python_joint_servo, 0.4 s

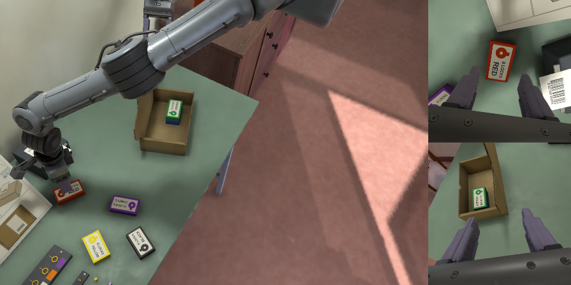R joints 83 8 -127 76 -13 34 -118, 426 115 991, -34 66 -67, 91 40 -7, 64. L joints 56 65 -98 51 -50 12 -38, 380 659 874, 0 0 -100, 88 -48 0, 58. Torso joints 584. Base. Camera -155 937 1830, 20 -54 -82, -87 -49 11
right.servo_j([1.449, 0.136, -2.215, 1.331, -0.227, 0.585, -2.062])
right.gripper.move(0.064)
left.servo_j([0.982, 1.142, -1.709, 0.891, -0.881, 0.207, -0.663])
left.gripper.move(0.058)
torso.move(0.584)
base.move(0.000, 0.000, 0.000)

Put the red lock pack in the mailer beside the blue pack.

left.servo_j([0.932, 1.114, -1.704, 0.877, -0.833, 0.203, -0.640])
